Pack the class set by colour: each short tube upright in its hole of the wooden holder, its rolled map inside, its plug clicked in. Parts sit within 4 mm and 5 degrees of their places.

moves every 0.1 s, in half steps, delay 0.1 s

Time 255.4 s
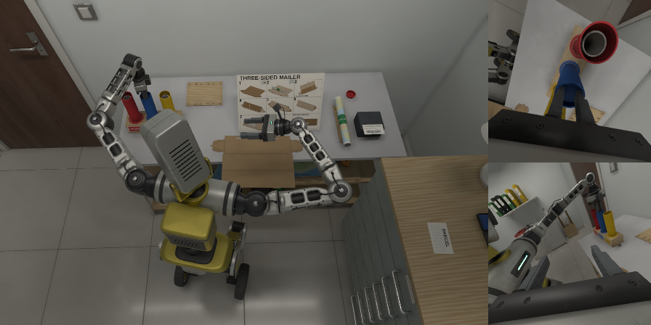C560 R501782450403521509514524596080e588784382 L387817519500600501475500597017e361780454

L500504500499500502503
hold
hold
hold
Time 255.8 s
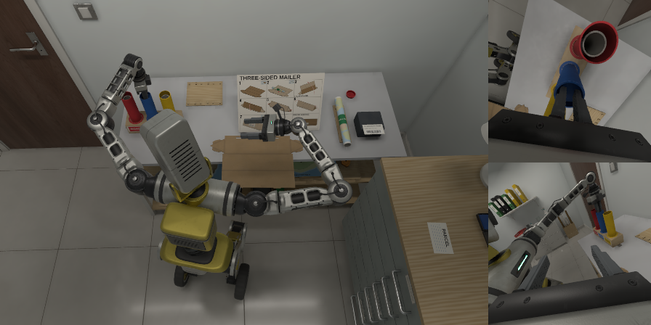C560 R501782450403521509514524596080e588784382 L387817519500600500475500597013e361780454

hold
hold
hold
hold
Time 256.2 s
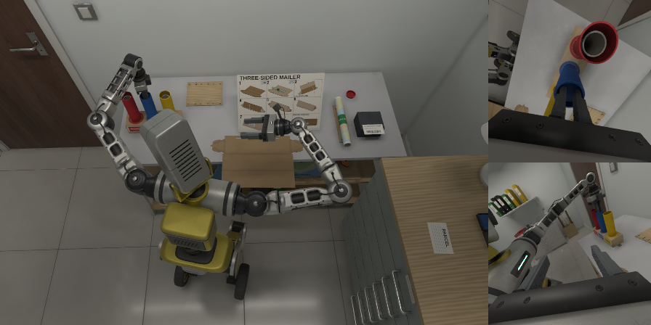C560 R501782450403521509514524596080e588784382 L387817519500600500475500597013e361780454

hold
hold
hold
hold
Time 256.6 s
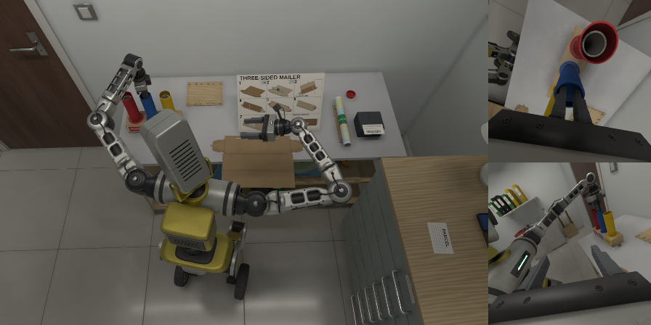C560 R501782450403521509514524596080e588784382 L387817519499600500475500597013e361780454

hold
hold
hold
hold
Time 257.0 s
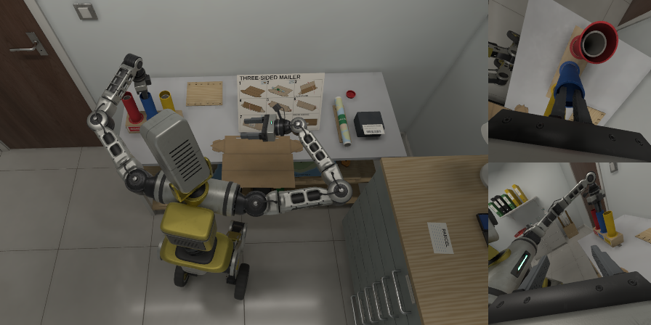C560 R501782450403521509514524596080e588784382 L387817519499600500475500597013e361780454

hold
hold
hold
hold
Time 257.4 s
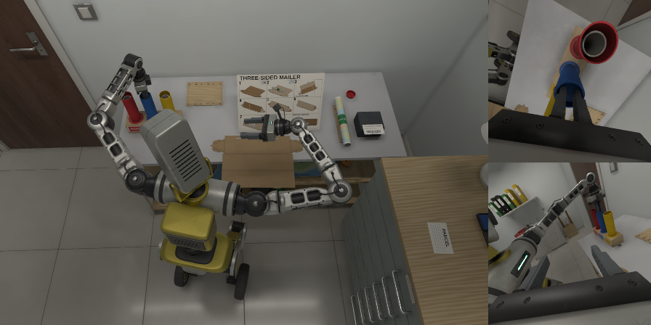C560 R501782450403521509514524596080e588784382 L387817519499600500475500597013e361780454

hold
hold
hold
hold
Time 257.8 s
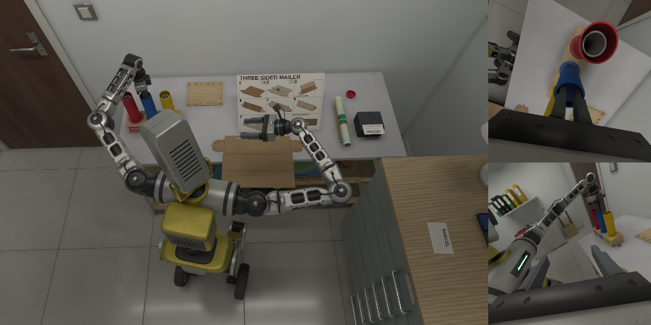C560 R501782450403521509514524596080e588784382 L387817519499600500475500597013e361780454

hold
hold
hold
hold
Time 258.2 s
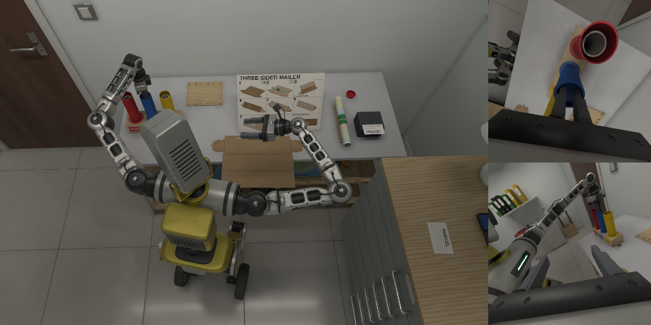C560 R501782450403521509514524596080e588784382 L387817519499600500475500597013e361780454

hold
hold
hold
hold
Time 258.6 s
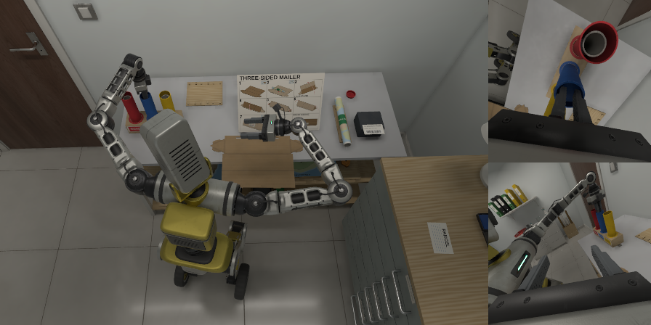C560 R501782450403521509514524596080e588784382 L387817519499600500475500597013e361780454

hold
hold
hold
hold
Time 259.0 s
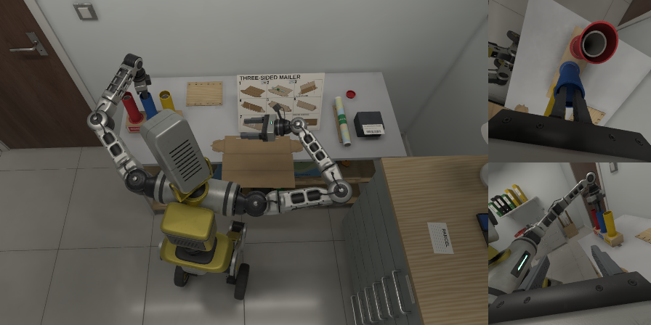C560 R501782450403521509514524596080e588784382 L387817519499600500475500597013e361780454

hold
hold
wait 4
L500500500
L500492500
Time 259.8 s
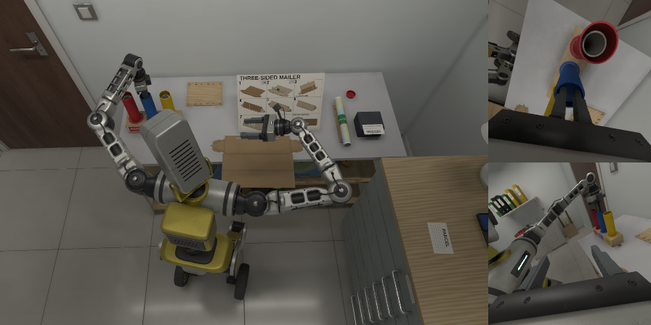C560 R501782450403521509514524596080e588784382 L387817519499600500475500597013e361780454

L500480500
L500460500
L500448500
L502456501
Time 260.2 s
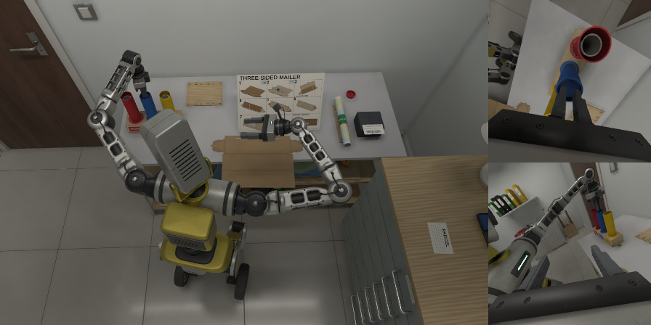C560 R501782450403521509514524596080e588784382 L387809519500600500475500597013e363777455

L500470500
L500486500
hold
hold
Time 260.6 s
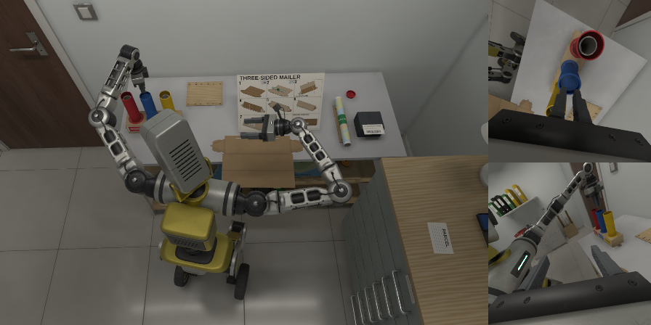C560 R501782450403521509514524596080e588784382 L387805519499600500475500597013e364775455

hold
B500500498
B500500493
B500500485
B500500477
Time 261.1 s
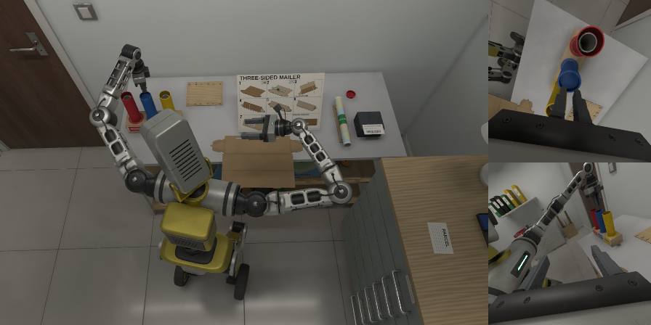C560 R503782449403521512516524596080e589784379 L390805521500600500477500597013e366775457

B500500469
L502500501 B500500462
R503500500 B500500455
L503500500 B500500449
